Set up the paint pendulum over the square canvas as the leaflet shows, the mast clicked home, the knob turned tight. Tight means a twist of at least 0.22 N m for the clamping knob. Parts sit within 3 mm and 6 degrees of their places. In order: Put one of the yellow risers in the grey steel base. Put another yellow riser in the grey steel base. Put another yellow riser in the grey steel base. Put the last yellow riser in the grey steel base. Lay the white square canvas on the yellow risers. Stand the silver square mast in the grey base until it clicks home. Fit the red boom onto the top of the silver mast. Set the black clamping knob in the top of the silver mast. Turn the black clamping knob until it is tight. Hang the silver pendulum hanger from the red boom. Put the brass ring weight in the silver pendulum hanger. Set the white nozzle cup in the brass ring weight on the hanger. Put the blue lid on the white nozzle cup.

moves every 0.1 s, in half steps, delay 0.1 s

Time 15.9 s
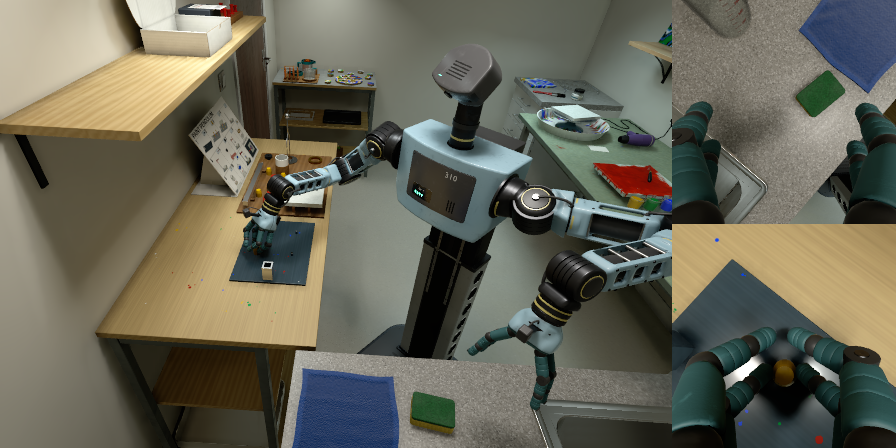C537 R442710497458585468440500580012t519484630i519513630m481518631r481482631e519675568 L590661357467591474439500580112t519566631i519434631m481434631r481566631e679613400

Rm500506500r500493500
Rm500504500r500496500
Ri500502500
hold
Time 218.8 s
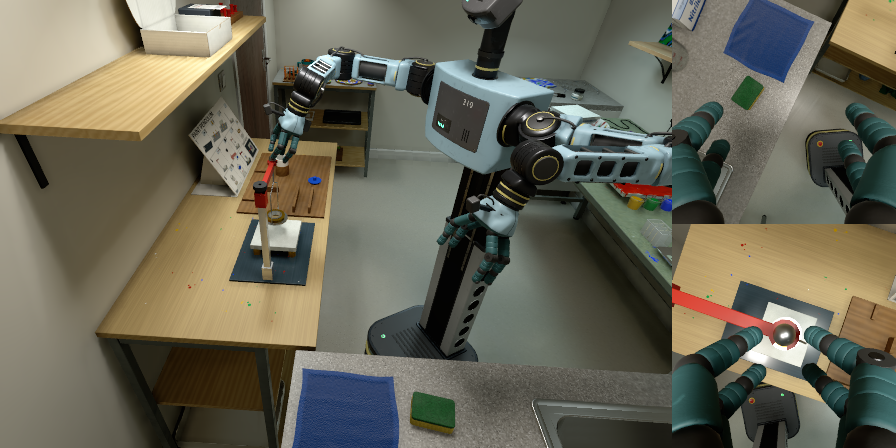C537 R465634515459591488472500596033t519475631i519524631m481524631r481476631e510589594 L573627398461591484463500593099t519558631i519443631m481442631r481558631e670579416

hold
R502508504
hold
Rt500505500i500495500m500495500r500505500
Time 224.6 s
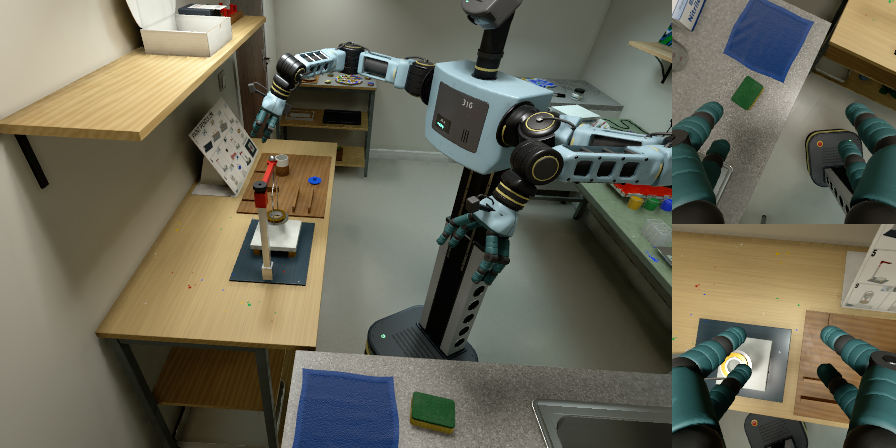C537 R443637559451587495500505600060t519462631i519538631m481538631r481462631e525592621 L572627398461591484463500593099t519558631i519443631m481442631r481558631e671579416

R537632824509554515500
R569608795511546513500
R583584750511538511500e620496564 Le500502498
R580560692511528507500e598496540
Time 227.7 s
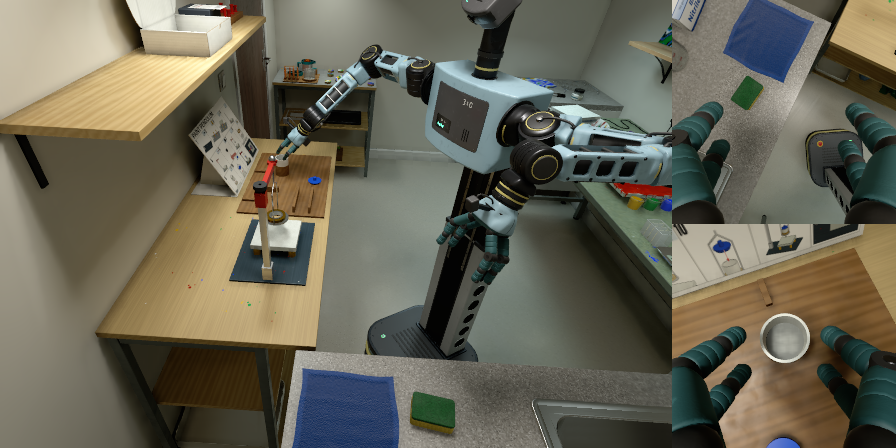C537 R457689631445580523539500592060t519462631i519538631m481538631r481462631e543596635 L573627398461591484463500593099t519558631i519443631m481442631r481558631e670580416

hold
hold
R502510502
R504524502
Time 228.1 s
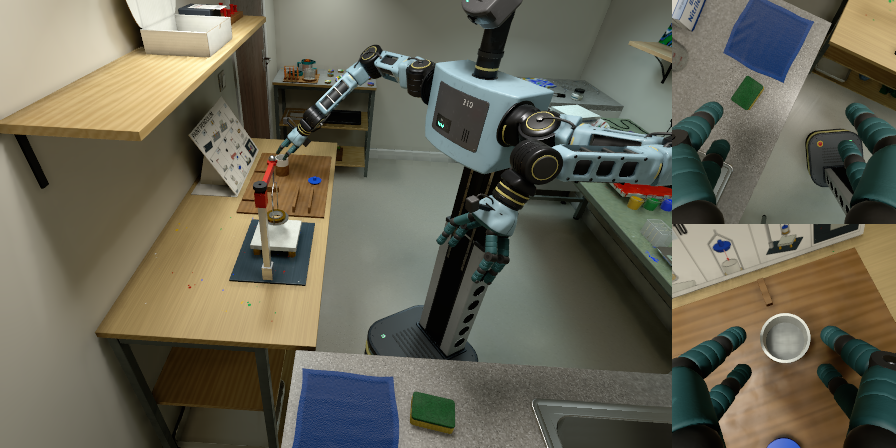C537 R457690631445581523539500592060t519462631i519538631m481538631r481462631e543596635 L572627398461591484463500593099t519558631i519443631m481442631r481558631e670580416

R504544502
R504558502
R504558502
R504548500
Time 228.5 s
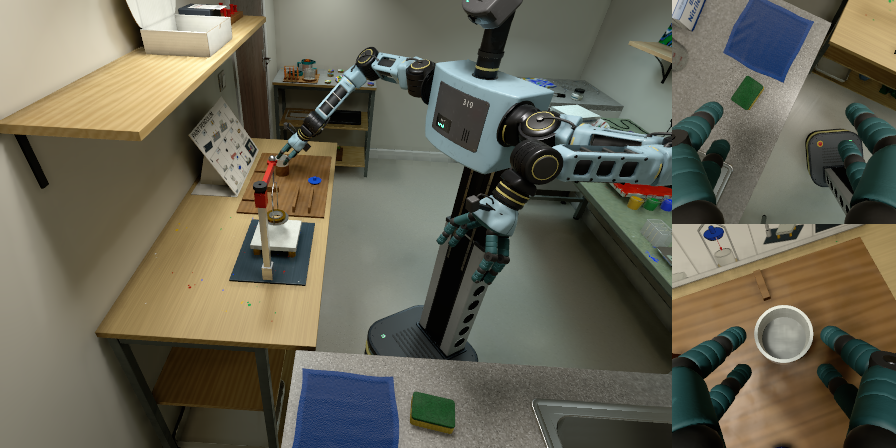C537 R457698632445580523539500592060t519462631i519538631m481538631r481462631e538598632 L573627398461591484463500593099t519558631i519443631m481442631r481558631e670580416

R504530500
hold
hold
Rt500506500i500494500m500494500r500506500
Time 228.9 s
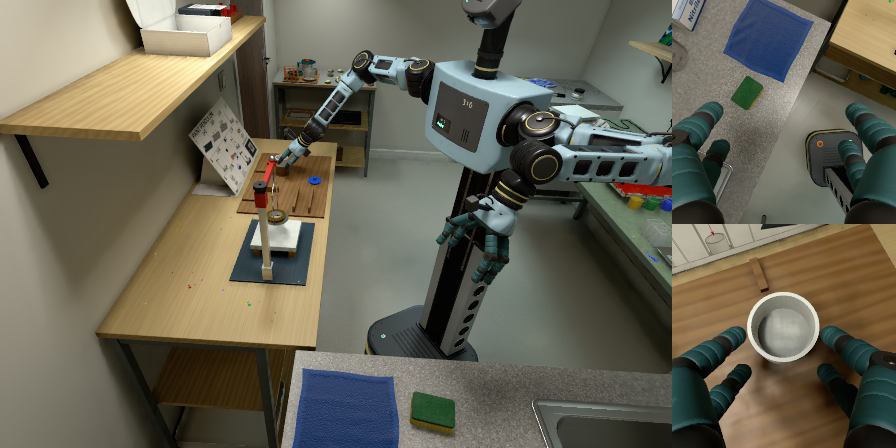C537 R457702631445580523539500592060t519462631i519538631m481538631r481462631e536600630 L573627398461591484463500593099t519558631i519443631m481442631r481558631e670580416

Rt500501500i500498500m500498500r500502500
Rt500505499i500492499m500492499r500508499
Rt500505500i500495500m500495500r500505500
Ri500495500r500505500
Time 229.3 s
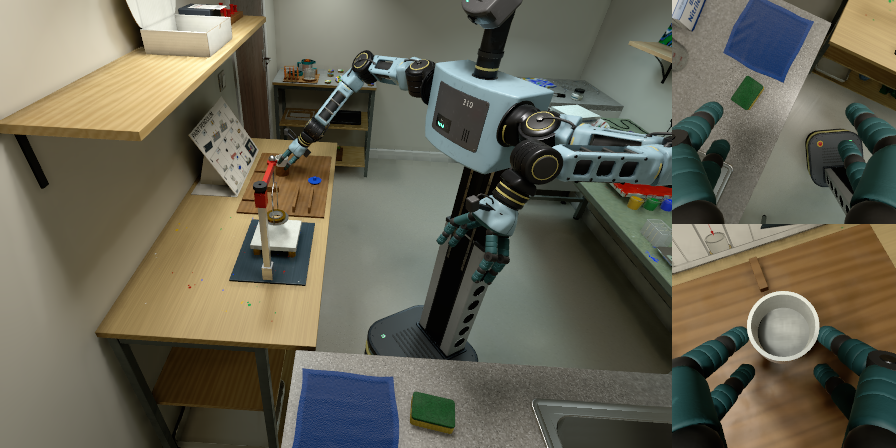C537 R457702631445580523539500592051t519466631i519533631m481532630r481468631e536600630 L573627398461591484463500593099t519558631i519443631m481442631r481558631e670580416

Rt500499500i500501500m500496500r500505500
Rt500501500i500497499m500498500r500502500
Rt500505499i500491498m500493499r500506499
Rt500507499i500490498m500493499r500506499
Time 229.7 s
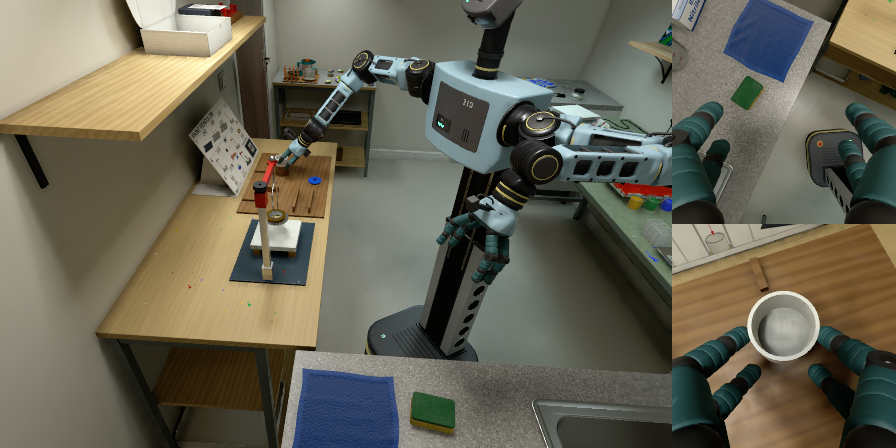C537 R457702631445580523539500592050t519466631i519533631m481529631r481472631e536600630 L573627398461591484463500593099t519558631i519443631m481442631r481558631e670580416

Rt500507499i500490499m500493499r500507499
Rt500507499i500490499
hold
hold
R502486500
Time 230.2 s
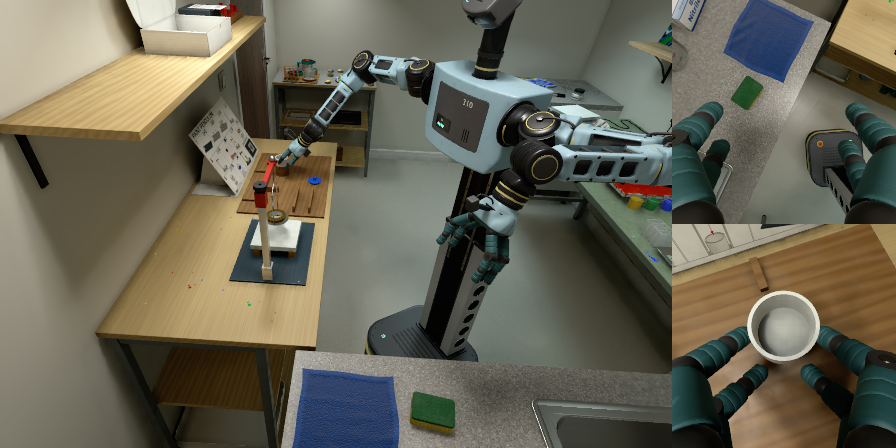C537 R457702631445580523539500592049t519467631i519532631m481522630r481478630e536600630 L573627398461591484463500593099t519558631i519443631m481442631r481558631e670580416

R502470500
R500438500
R504412496
R520402474500498502500
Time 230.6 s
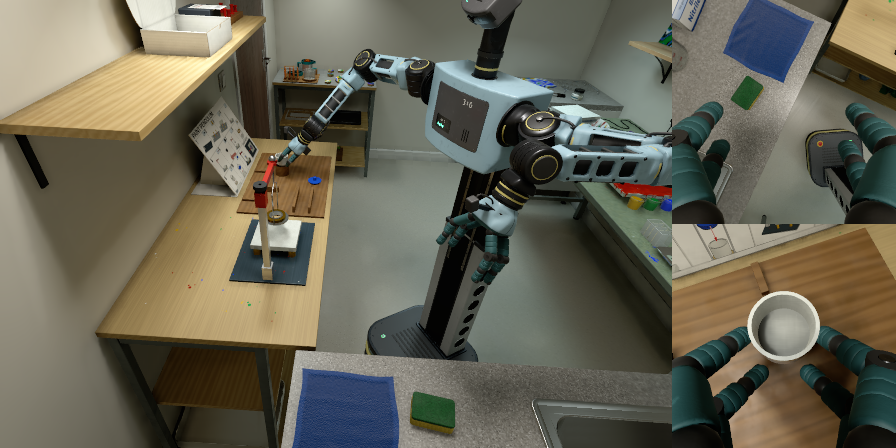C537 R457696631445580523539500592049t519467631i519532631m481522630r481478630e541597633 L572627398461591484463500593099t519558631i519443631m481442631r481558631e670580416

R538408445500496502500
R557434415500494502500e556486523
R567458394500492502500e539496515
R574478379500490502500e523502508
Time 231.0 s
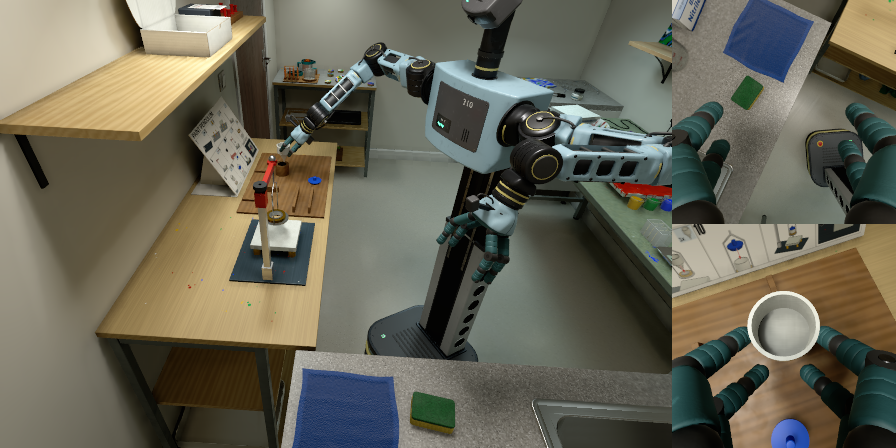C537 R463683623444580522537500593049t519467631i519532631m481522630r481478630e550594638 L573627398461591484463501593099t519558631i519443631m481442631r481558631e670580416

R576486373500490504500
R571488370500490504500
R567488368500490504500
R557488365500490502500
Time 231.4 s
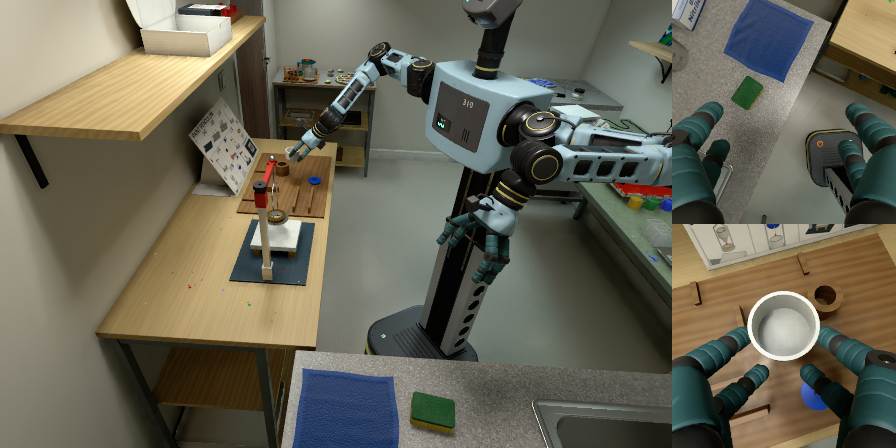C537 R474680603442579520532500595049t519467631i519532631m481522630r481478630e549595638 L573627398461591484463500593099t519558631i519443631m481442631r481558631e670580416

R547488360500488502500
R536486357500488504500
R530486357500488504500
R528486357500488504500
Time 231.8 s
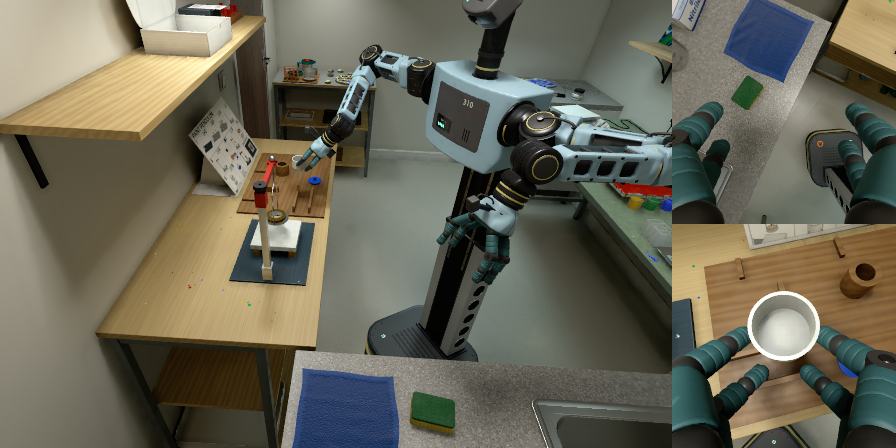C537 R481678580439578517526500596049t519467631i519532631m481522630r481478630e537597631 L573627398461591484463501593099t519558631i519443631m481442631r481558631e670580416

R526484357500488504500e403520416
R526484357500486504500e406518403
R524482358500486504500e411516393
R514482356500486504500e420518386
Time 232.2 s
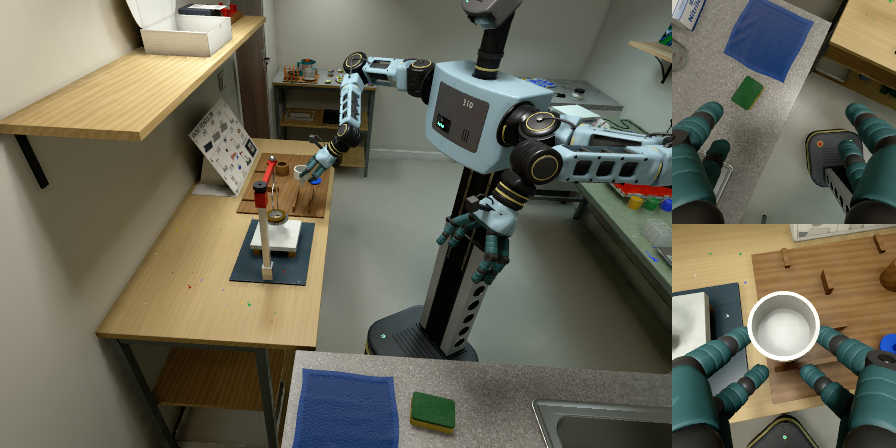C537 R485676557436576513520500598049t519467631i519532631m481522630r481478630e522601616 L573627398461591484463501593099t519558631i519443631m481442631r481558631e670580416

R502484357500488504500e430518379
R486484359500486504500e442512378
R473484362498486504500
R461482373498486504500
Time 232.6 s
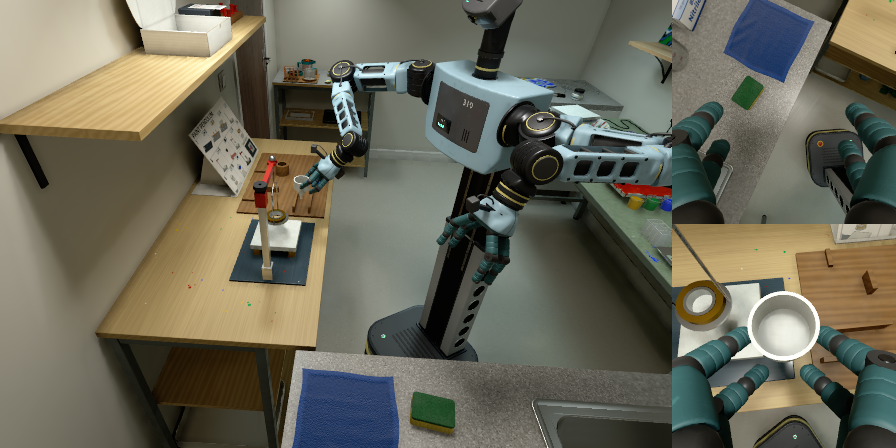C537 R485673534434575509513499599049t519467631i519532631m481522630r481478630e512603597 L573627398461591484463500593099t519558631i519443631m481442631r481558631e670579416

R457484387498488504500
R463486413
R471490440498492502500
R483492469
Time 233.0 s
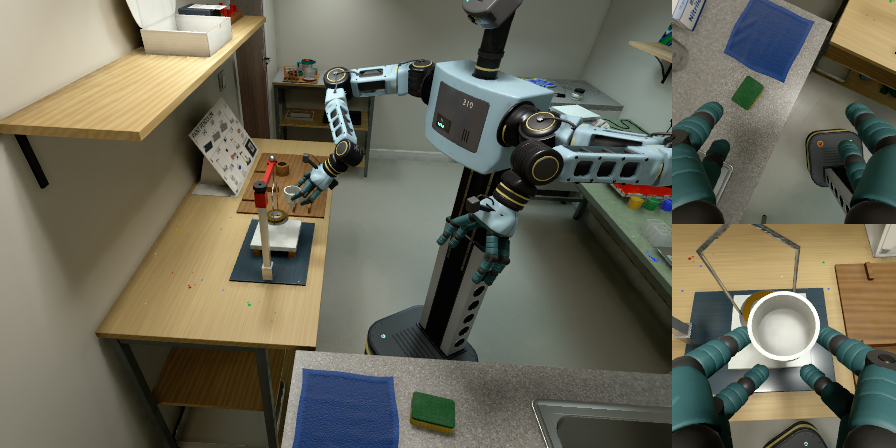C537 R479671515432573505507500600049t519467631i519532631m481522630r481478630e509604583 L573627398461591484463500593099t519558631i519443631m481442631r481558631e670579416

hold
R498498500
hold
hold
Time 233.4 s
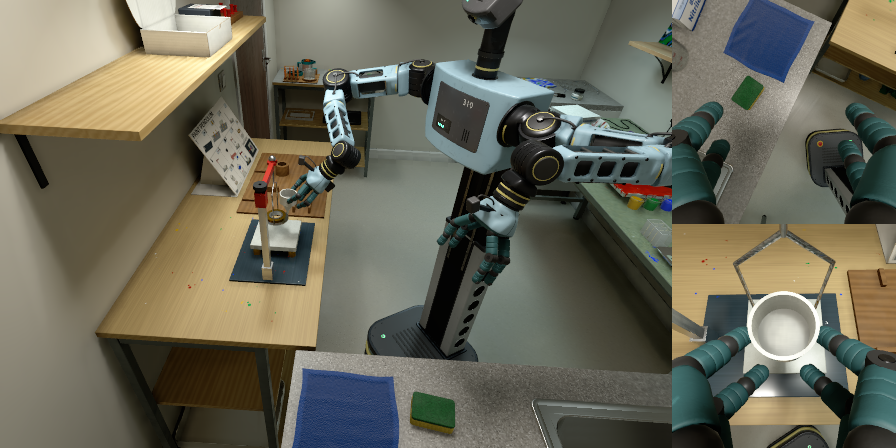C537 R478671513432573503505500600049t519467631i519532631m481522630r481478630e509604582 L573627398461591484463500593099t519558631i519443631m481442631r481558631e671579416

hold
hold
hold
R500500506
hold
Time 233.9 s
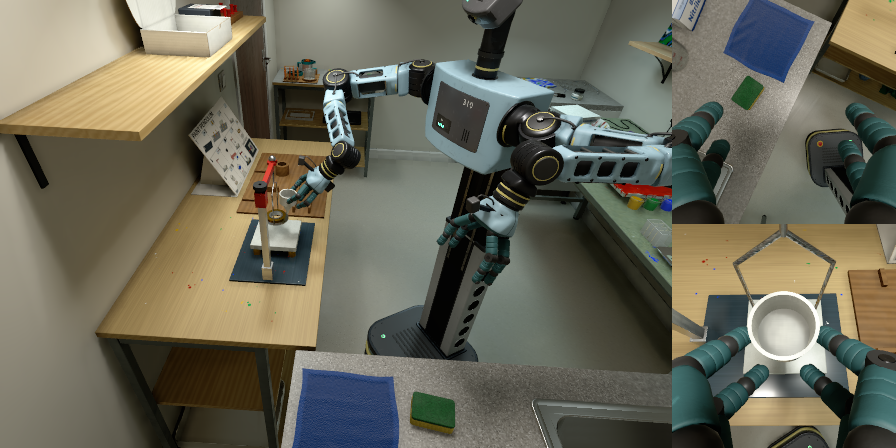C537 R477671513432573503505500600049t519467631i519532631m481522630r481478630e509604583 L573627398461591484463500593099t519558631i519443631m481442631r481558631e670579416

hold
hold
R500498502
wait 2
R488500503
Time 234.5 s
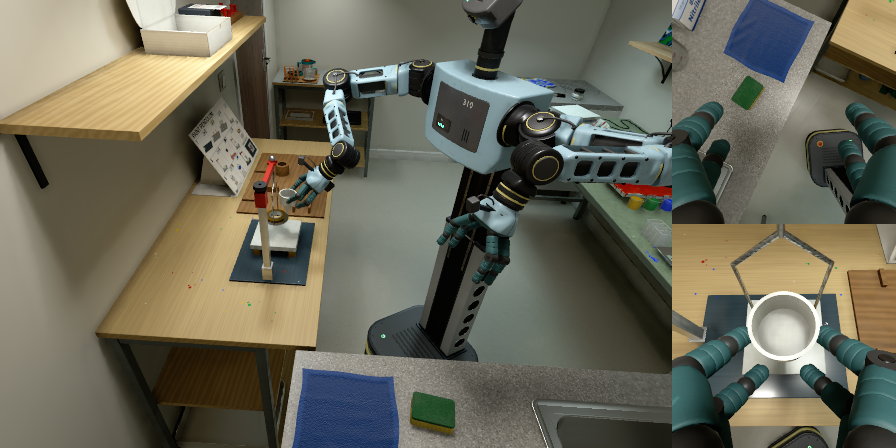C537 R477671513432573503505500600049t519467631i519532631m481522630r481478630e509604583 L573627398461591484463500593099t519558631i519443631m481442631r481558631e670579416

R474504504
R460508505
R452512506
R456520506
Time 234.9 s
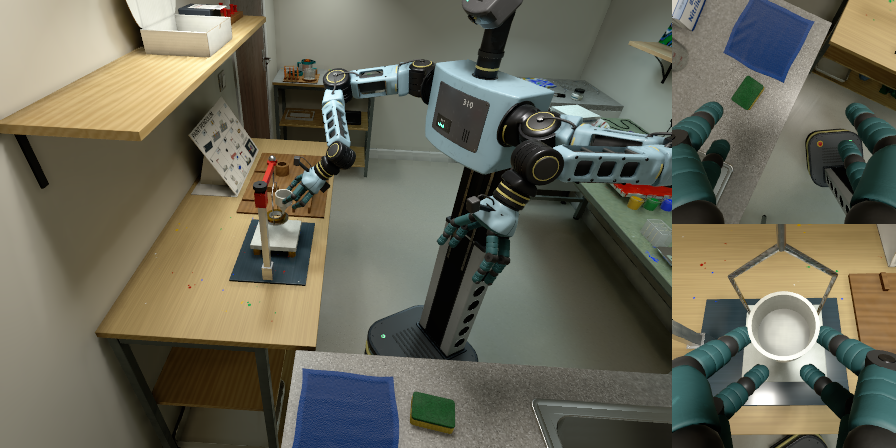C537 R472672513432573503505500600049t519467631i519532631m481522630r481478630e509604583 L573627398461591484463500593099t519558631i519443631m481442631r481558631e670579416

R464528505
R478534504
R488536505
R496536502
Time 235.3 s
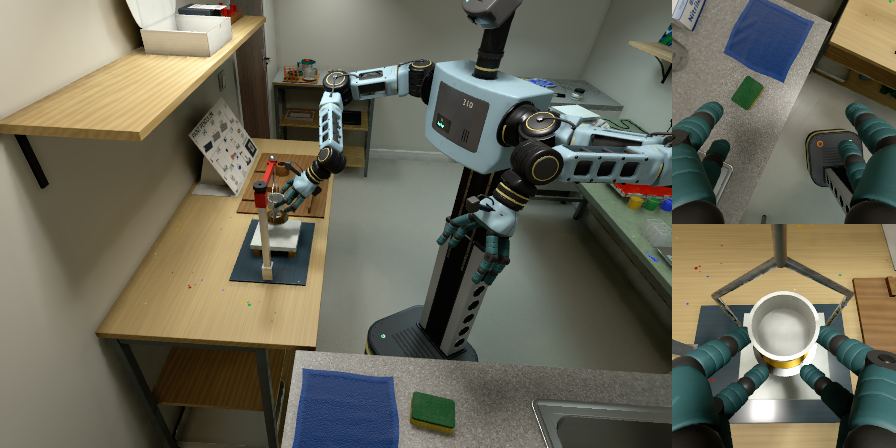C537 R467677513432573503505500600049t519467631i519532631m481522630r481478630e509606582 L573627398461591484463500593099t519558631i519443631m481442631r481558631e670579416

R500534502
R502530502
R502524504
R502518504
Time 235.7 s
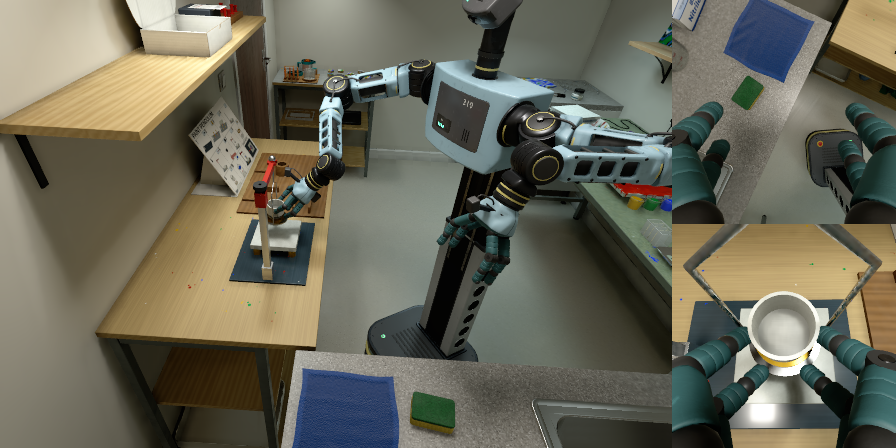C537 R467682513432573503505500600049t519467631i519532631m481522630r481478630e509609580 L573627398461591484463500593099t519558631i519443631m481442631r481558631e670579416

R502514504
R502508502
hold
hold
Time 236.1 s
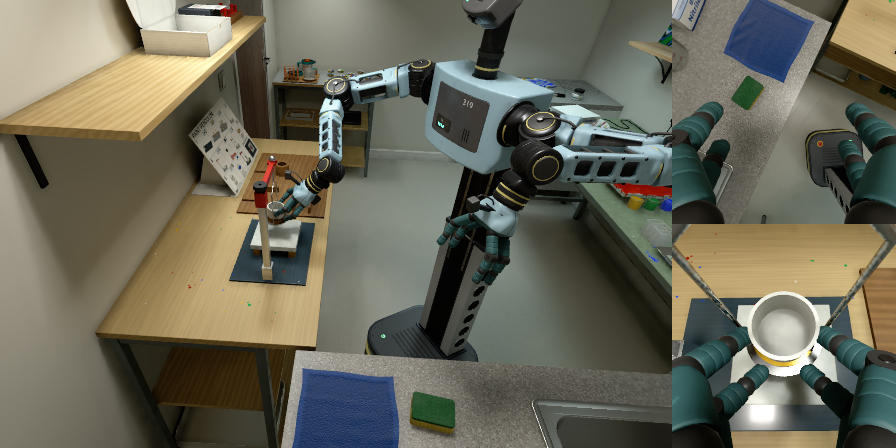C537 R467684513432573503505500600049t519467631i519532631m481522630r481478630e510609580 L573627398461591484463500593099t519558631i519443631m481442631r481558631e670579416

hold
R502500502t500503500i500495499
R506500501t500499500i500500501
R510498503t500498500i500502500m500502500r500498500
R518498503t500496500i500504500m500505500r500495500
R534494501t500496500i500504500
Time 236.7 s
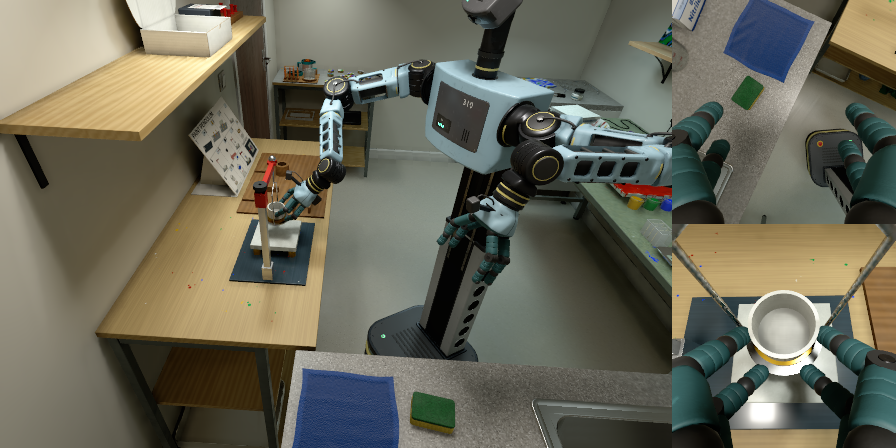C537 R468684513432573503505500600053t519465631i519534631m481523630r481477630e510610580 L573627398461591484463500593099t519558631i519443631m481442631r481558631e670579416

R552490504t500506500i500493499m500498501r500502501
R568490524500504496500t500512500i500488500m500498501r500503501e499492518
R575496552500506494500r500503501
R562506591499510488500t500512500i500488500m500497501r500504501
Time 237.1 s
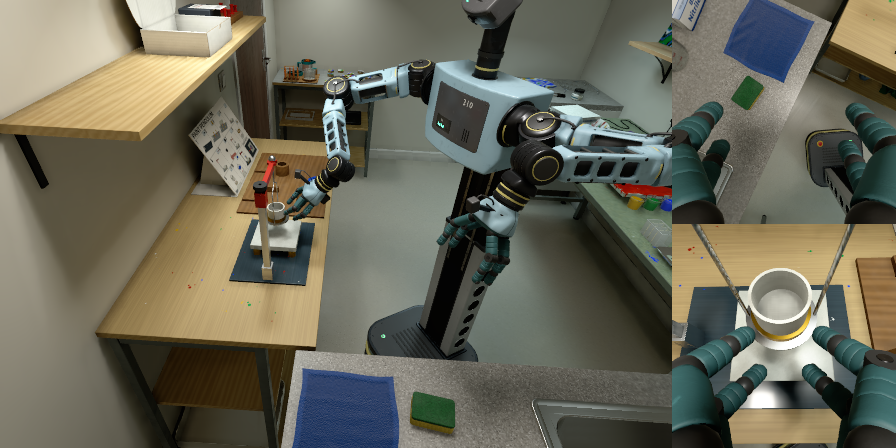C537 R477683516433574504506501600037t519473631i519527631m481524631r481477631e510609583 L573627398461591484463500593099t519558631i519443631m481442631r481558631e670579416

R544516621497512484500t500505500i500495500m500496501
R528522640497514482500t500505500i500495500r500503500
R520526649497514482500t500503499i500495499m500495499r500505499
R520526649497514482500t500501500i500499500m500499500r500501500
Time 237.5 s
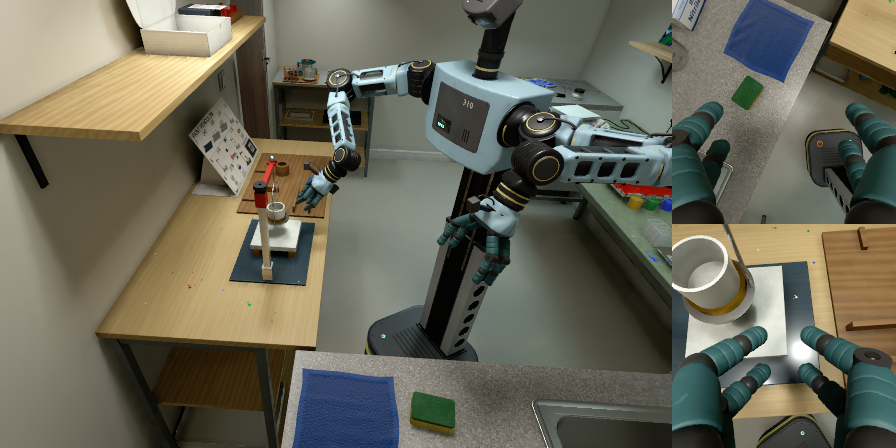C537 R483686536440580506513502599024t519480631i519520631m481520631r481481631e514607600 L573627398461591484463500593099t519558631i519443631m481442631r481558631e670580416

R520526649497514482500t500501500i500499500m500499500
R520526647496516480500
R520526647496516480500
R518526647496516480500
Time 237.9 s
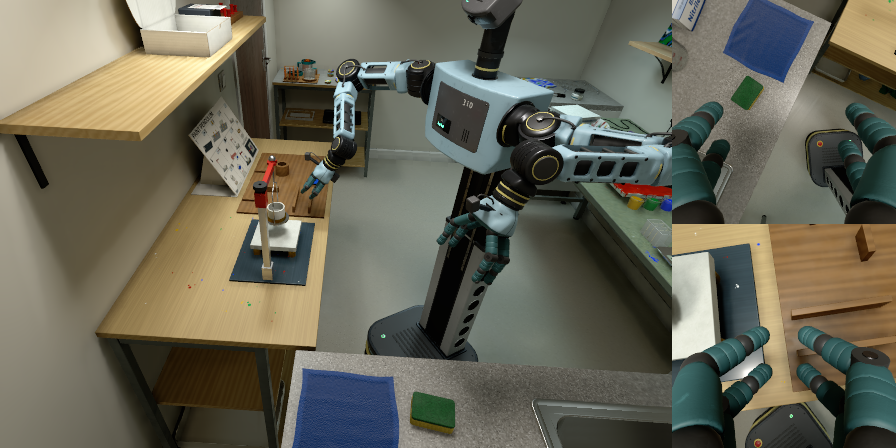C537 R486691560449586509521502598022t519481631i519519631m481519631r481481631e524603619 L573627398461591484463500593099t519558631i519443631m481442631r481558631e670580416

R518524647497514482500
R518524647495514482500
R520526647497514482500
R520526647497514482500
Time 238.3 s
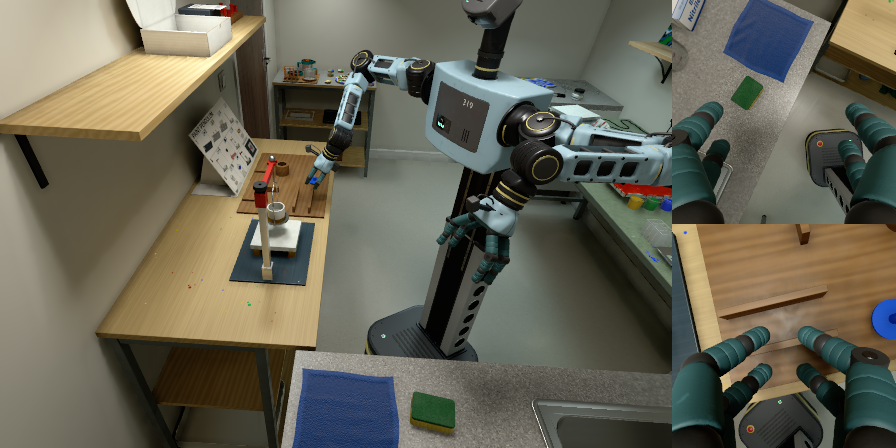C537 R489695583459591510529502596022t519481631i519519631m481519631r481481631e538598632 L573627398461591484463500593099t519558631i519443631m481442631r481558631e670580416

R518524645497514482500
R518524639497514484500
R517520627497514484500e554482522
R514516601497510488500e539490515
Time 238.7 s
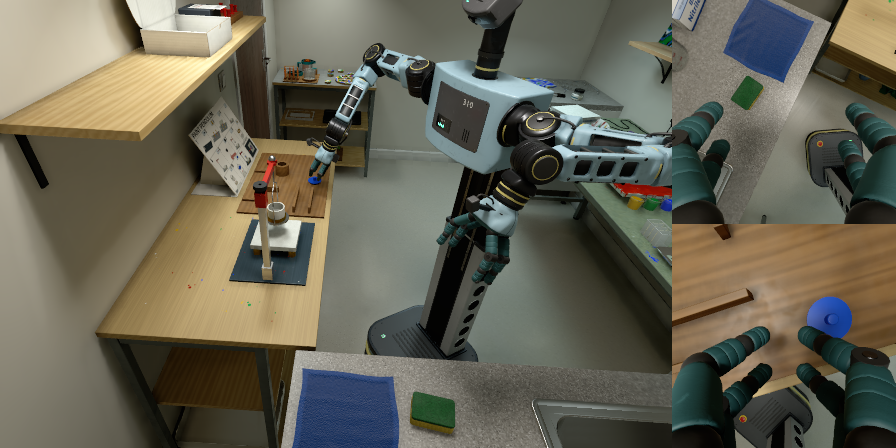C537 R492699606469594511536500593022t519481631i519519631m481519631r481481631e548594638 L573627398461591484463500593099t519558631i519443631m481442631r481558631e670580416

R510510571497508492500e527496510
R505506540
R503502518500502498500
R502500506
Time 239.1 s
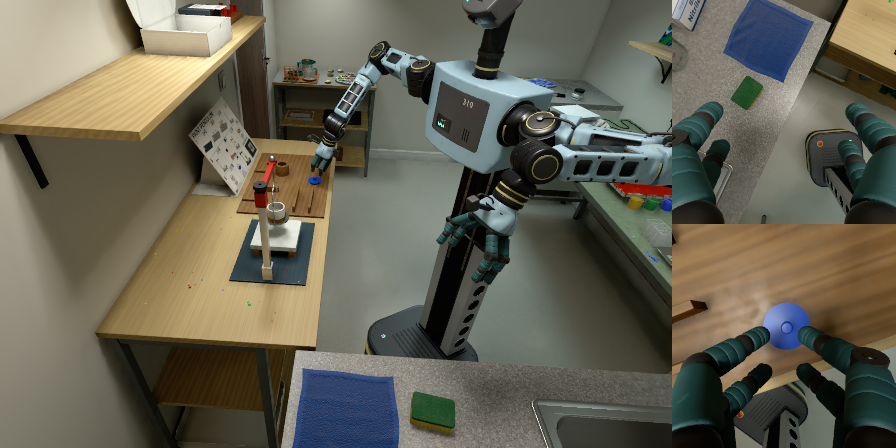C537 R493701615473596511539500592022t519481631i519519631m481519631r481481631e552594639 L573627398461591484463500593099t519558631i519443631m481442631r481558631e670580416

hold
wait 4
R504500498
hold
hold
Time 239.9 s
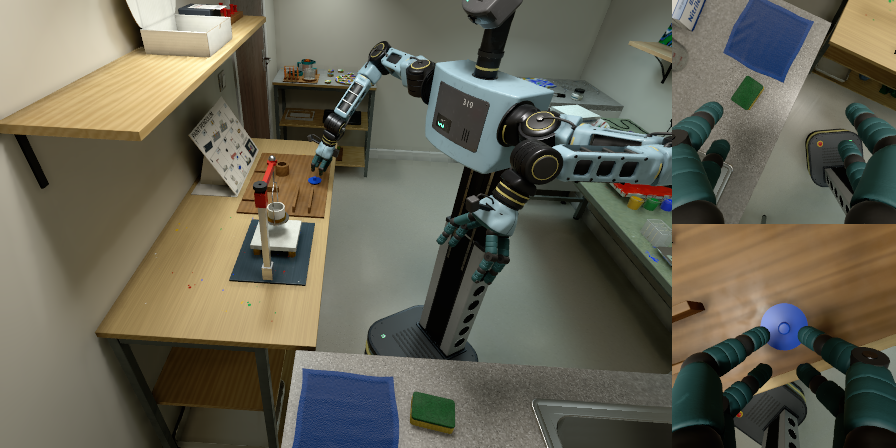C537 R493701615473596511539500592022t519481631i519519631m481519631r481481631e552594639 L573627398461591484463500593099t519558631i519443631m481442631r481558631e670580416

hold
hold
R502510500
R502524502
R502544502
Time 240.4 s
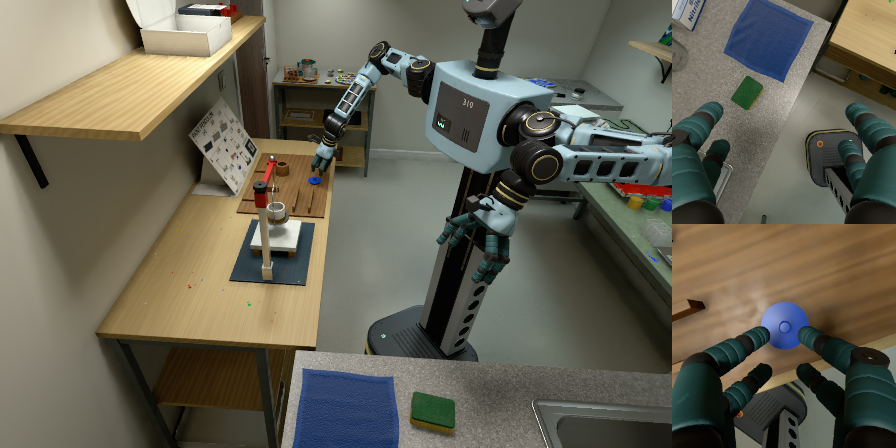C537 R493702615473596511539500592022t519481631i519519631m481519631r481481631e551594639 L573627398461591484463500593099t519558631i519443631m481442631r481558631e670580416

R502556502
R502556500
R502548500
R502530500
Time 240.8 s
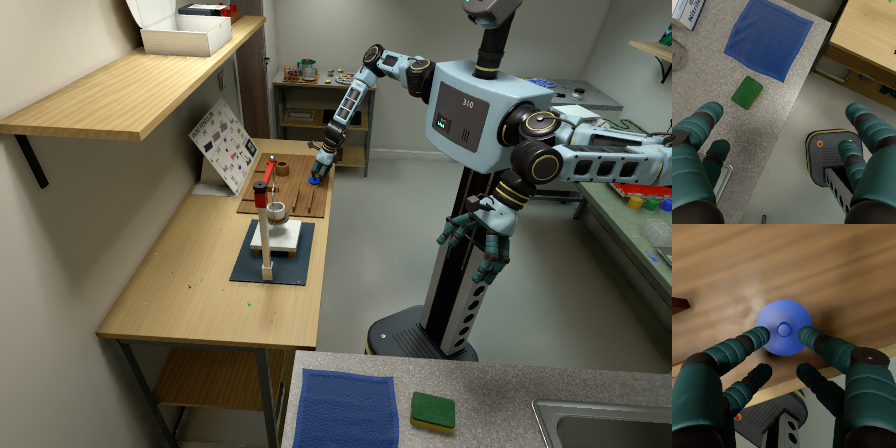C537 R493710615473596511539500592022t519481631i519519631m481519631r481481631e544597636 L573627398461591484463500593099t519558631i519443631m481442631r481558631e670580416

hold
hold
Rt500504500i500495500m500495500r500505500
hold
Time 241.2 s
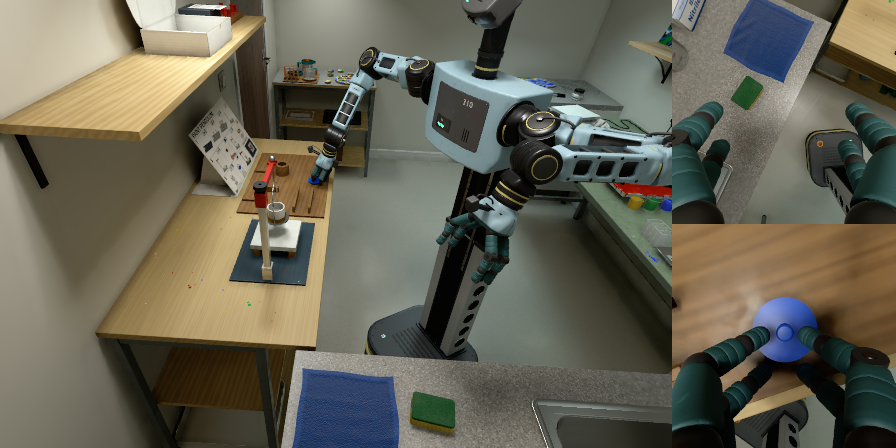C537 R493713615473596511539500592022t519481631i519519631m481519631r481481631e543598635 L573627398461591484463500593099t519558631i519443631m481442631r481558631e670580416

Rt500504500i500495500m500495500r500505500
Rt500505500i500495500m500495500r500505500
Ri500495500m500495500r500505500
Rt500505500
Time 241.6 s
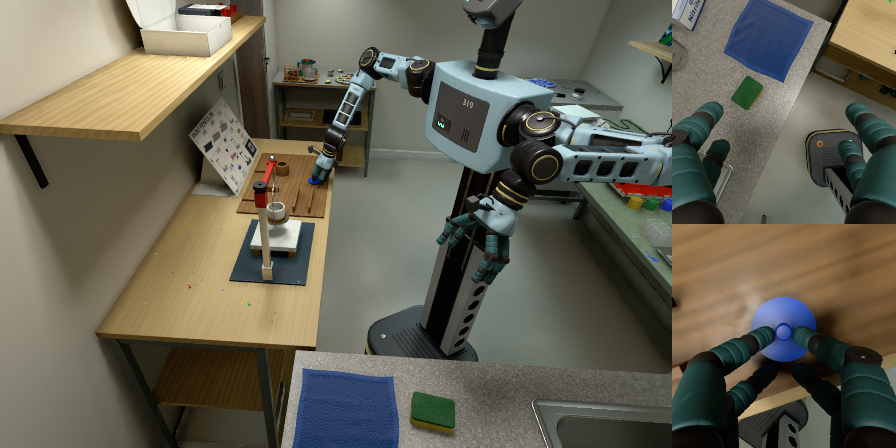C537 R493713615473596511539500592011t519486631i519514631m481513631r481487631e543598635 L573627398461591484463500593099t519558631i519443631m481442631r481558631e670580416

Rt500502499i500495498m500496498r500504498
hold
R502500502
Ri500496498
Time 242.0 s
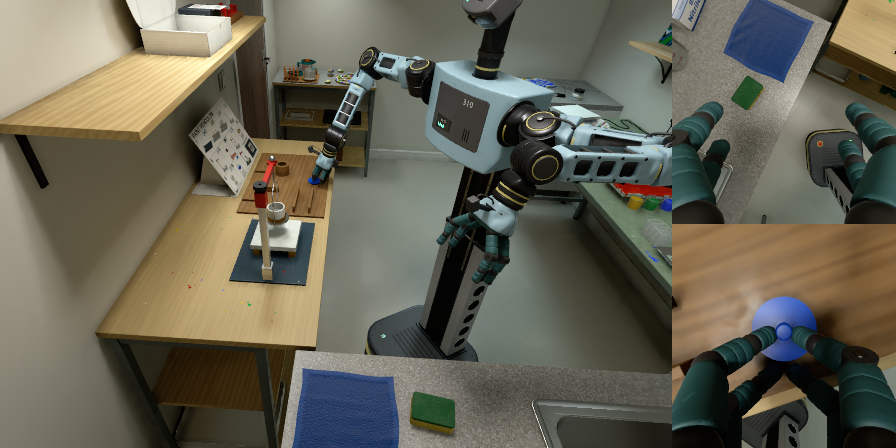C537 R493713615473596511539500592010t519487631i519513631m481509630r481492630e543598635 L573627398461591484463500593099t519558631i519443631m481442631r481558631e670580416

hold
hold
R502488500
R502476500
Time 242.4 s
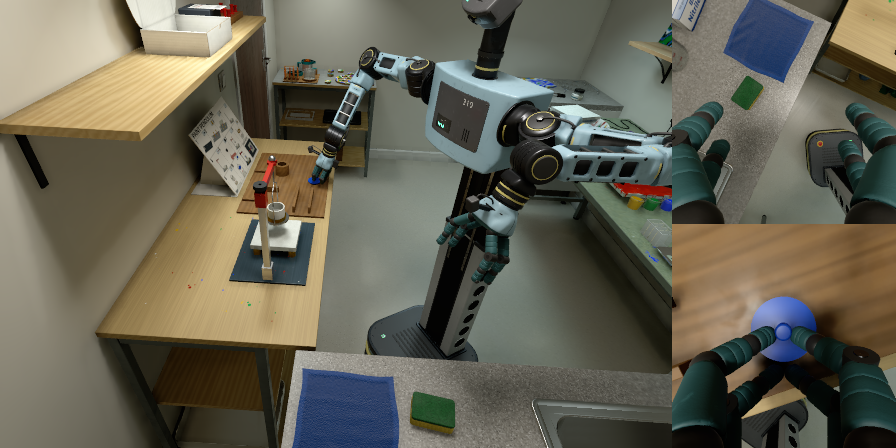C537 R493713615473596511539500592010t519487631i519513631m481508629r481492629e543597635 L573627398461591484463500593099t519558631i519443631m481442631r481558631e670580416

R502452500
R501432494
R497420464500496504500
R492420428500492506500
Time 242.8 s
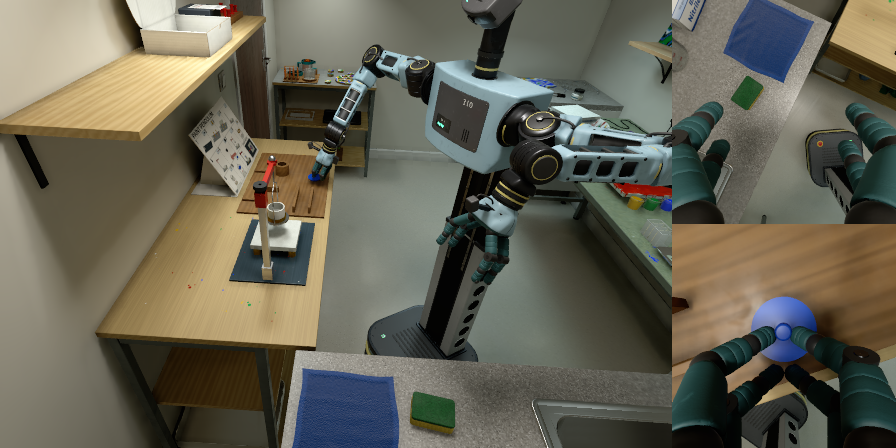C537 R493705615473596511539500592010t519487631i519513631m481508629r481492629e549594638 L572627398461591484463500593099t519558631i519443631m481442631r481558631e670580416

R489434395503490510500
R485448373503488512500
R482458361503486514500
R482462357503486514500
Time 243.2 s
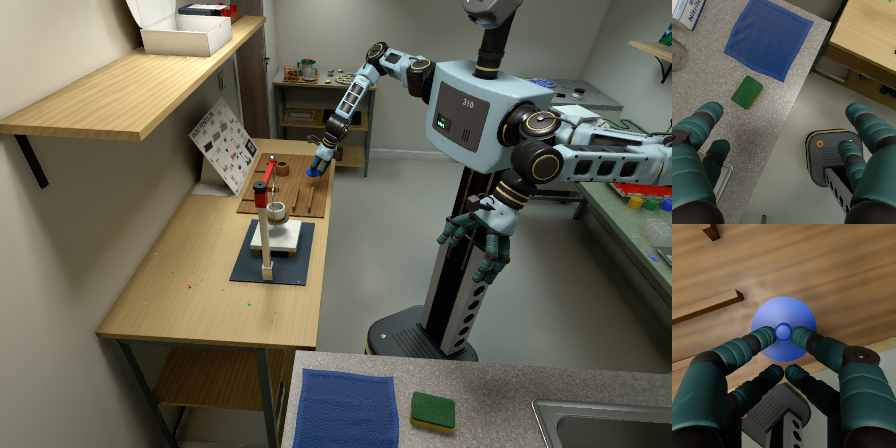C537 R491695598467594511534501594010t519487631i519513631m481508629r481492629e546595636 L573627398461591484463500593099t519558631i519443631m481442631r481558631e670580416

R484462357503486514500
R484462359503486514500
R486462359503486514500
R484462359501486514500e416518427
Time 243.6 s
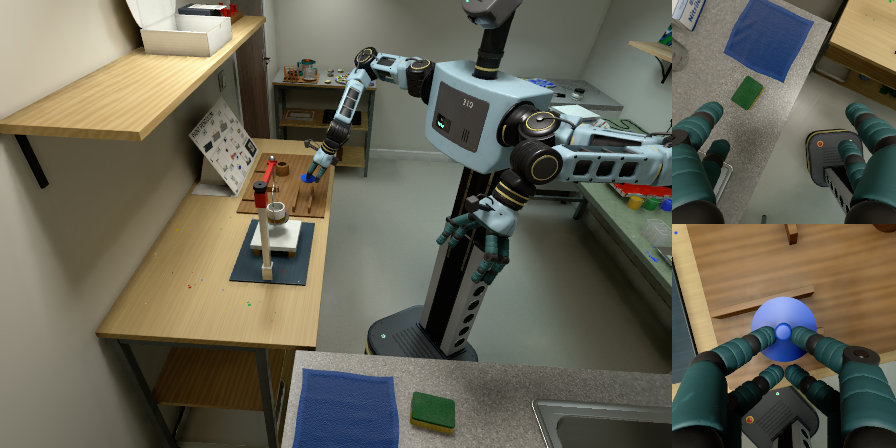C537 R488689575460591510526501597010t519487631i519513631m481508629r481492629e533599628 L572627398461591484463501593099t519558631i519443631m481442631r481558631e670580416

R484464359501486514500
R484462359501486514500
R484464359503486514500
R484462359503486514500
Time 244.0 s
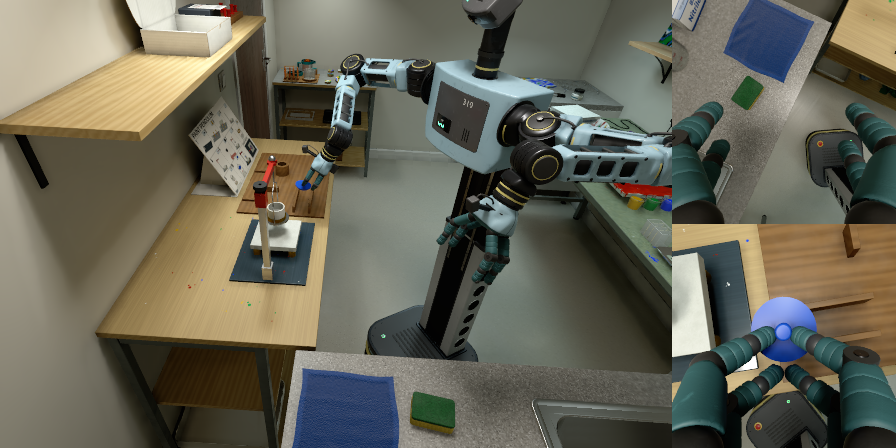C537 R485683552452587508519501598010t519487631i519513631m481508629r481492629e520602614 L573627398461591484463501593099t519558631i519443631m481442631r481558631e670579416

R484462359503486516500
R484462361501486516500
R487466367501486514500e458504385
R488468379501488512500
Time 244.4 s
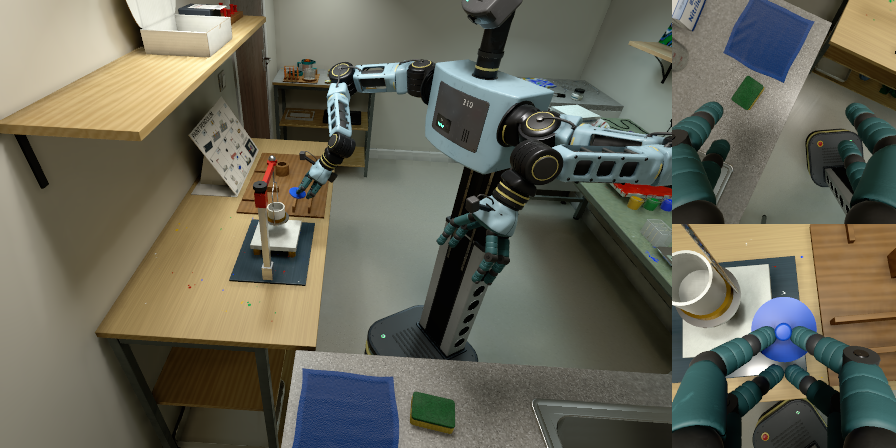C537 R482677529445583506511500599010t519487631i519513631m481508629r481492629e511604595 L573627398461591484463500593099t519558631i519443631m481442631r481558631e670579416

R490474406501490510500
R495480434
R497488466500496504500
R501494486
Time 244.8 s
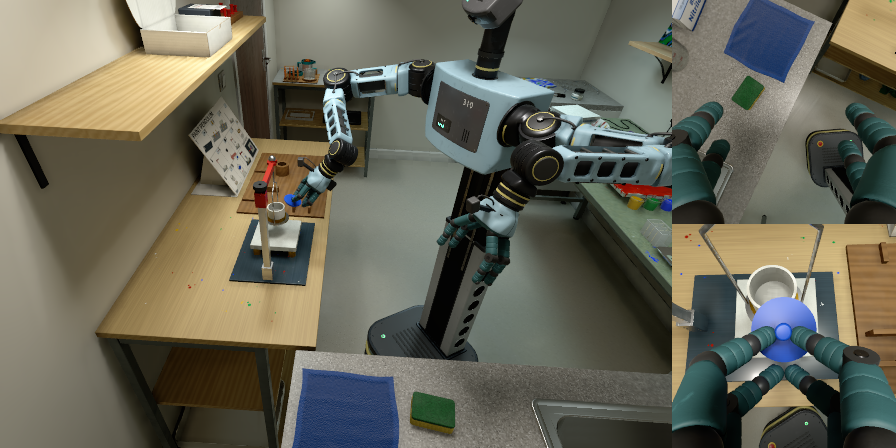C537 R480674514441580504506500600010t519487631i519513631m481508629r481492629e509604584 L573627397461591484463500593099t519558631i519443631m481442631r481558631e670579416

hold
hold
hold
R500500502
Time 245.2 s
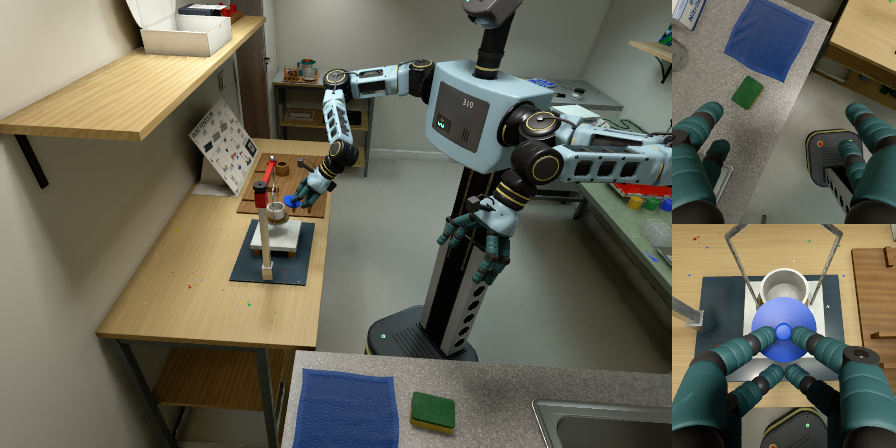C537 R480673512440580503505500600010t519487631i519513631m481508629r481492629e509604583 L573627398461591484463500593099t519558631i519443631m481442631r481558631e670579416

R494500502
R484502505
R470502506
R455504510
R447506508
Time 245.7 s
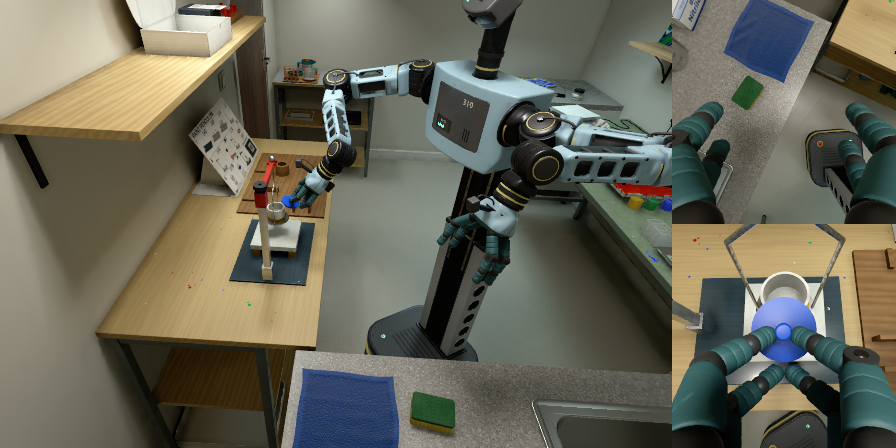C537 R477674513440580504506500600010t519487631i519513631m481508629r481492629e509604583 L573627398461591484463500593099t519558631i519443631m481442631r481558631e670579416

R447508508
R454510508
R466512507
R478512504
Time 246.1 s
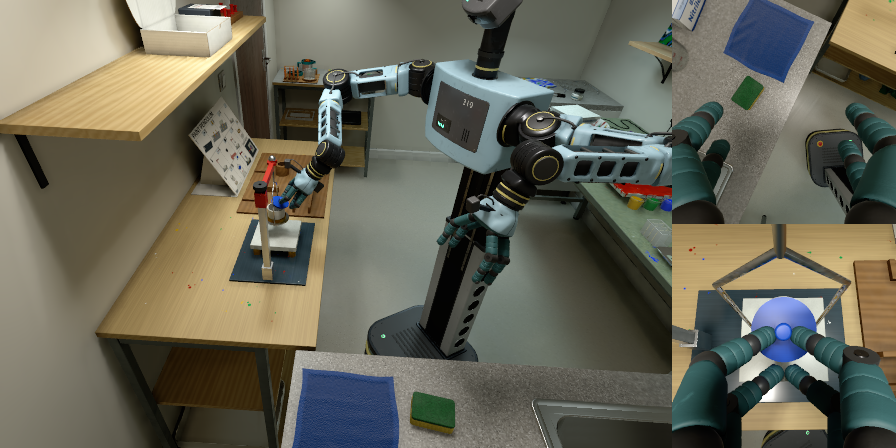C537 R469675513440580504506500600010t519487631i519513631m481508629r481492629e509604583 L573627398461591484463500593099t519558631i519443631m481442631r481558631e670579416

R490512503
R496512502i500497499r500499500
R498512504
R498510502
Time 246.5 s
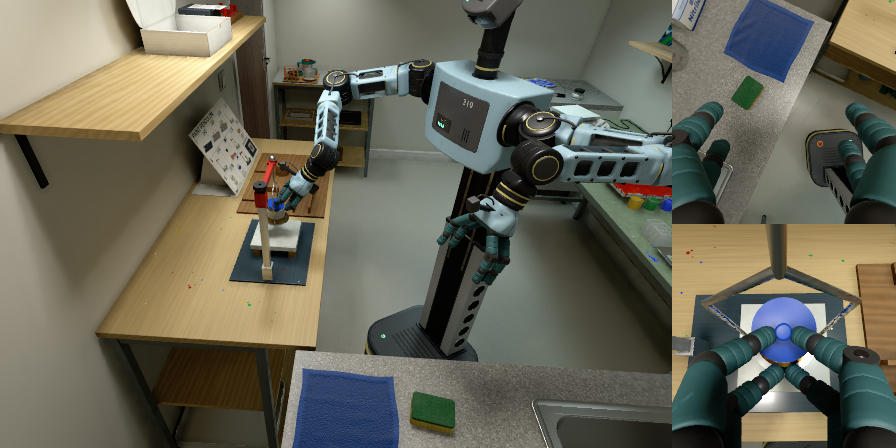C537 R467677514440580504505500600010t519487631i519513631m481508629r481492629e509605582 L573627398461591484463500593099t519558631i519443631m481442631r481558631e671579416

R498510502
R498508502
R496506502
R494504500
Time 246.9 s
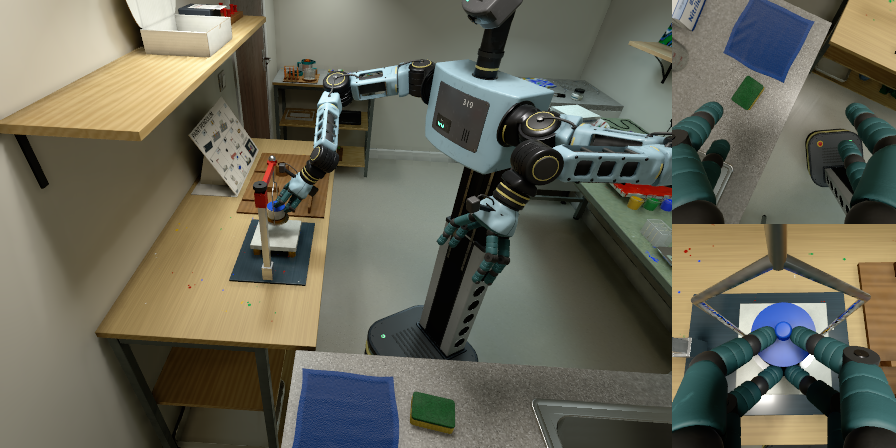C537 R466679514440580504506500600010t519487631i519513631m481508629r481491629e509606582 L573627398461591484463500593099t519558631i519443631m481442631r481558631e670579416

hold
R496502502
hold
R498502502
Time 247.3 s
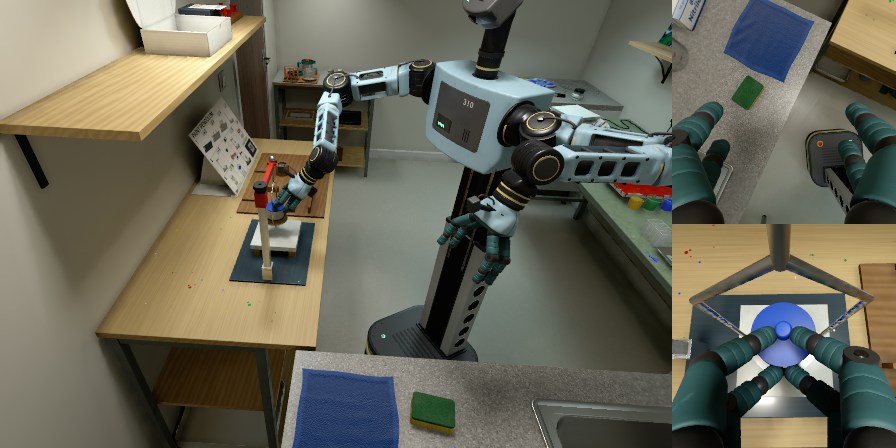C537 R465679513440580503505500600010t519487631i519513631m481508629r481491629e509606582 L573627398461591484463500593099t519558631i519443631m481442631r481558631e670579416

hold
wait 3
R502502504
hold
R504502504r500501500
